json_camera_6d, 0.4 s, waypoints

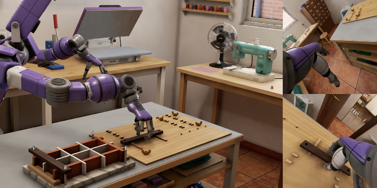R 6 169 1699, -5 96 27, 68 23 -70, 39, tips 15 20 124, 24 74 125, 6 74 125, -10 40 66. L -259 -88 2248, -5 96 27, -100 -3 -8, 96, tips 15 12 123, 21 -106 124, 4 -106 125, -13 -107 122. Base. Camera 654, 4 -96 -27
{"right": {"position": [0.006, 0.169, 1.699], "rotation": [0.736, -0.149, 0.660, 0.675, 0.227, -0.702], "gripper": 0.039, "thumb": [0.015, 0.020, 0.124], "index": [0.024, 0.074, 0.125], "middle": [0.006, 0.074, 0.125], "ring": [-0.010, 0.040, 0.066]}, "left": {"position": [-0.259, -0.088, 2.248], "rotation": [0.074, 0.273, -0.959, -0.996, -0.025, -0.084], "gripper": 0.096, "thumb": [0.015, 0.012, 0.123], "index": [0.021, -0.106, 0.124], "middle": [0.004, -0.106, 0.125], "ring": [-0.013, -0.107, 0.122]}, "base": [0.000, 0.000, 0.000]}

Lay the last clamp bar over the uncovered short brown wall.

{"right": {"position": [0.006, 0.174, 1.700], "rotation": [0.742, -0.148, 0.654, 0.669, 0.228, -0.708], "gripper": 0.037, "thumb": [0.015, 0.022, 0.124], "index": [0.024, 0.071, 0.125], "middle": [0.006, 0.072, 0.125], "ring": [-0.010, 0.040, 0.066]}, "left": {"position": [-0.259, -0.088, 2.248], "rotation": [0.074, 0.273, -0.959, -0.996, -0.025, -0.084], "gripper": 0.096, "thumb": [0.015, 0.012, 0.123], "index": [0.021, -0.106, 0.124], "middle": [0.004, -0.106, 0.125], "ring": [-0.013, -0.107, 0.122]}, "base": [0.000, 0.000, 0.000]}
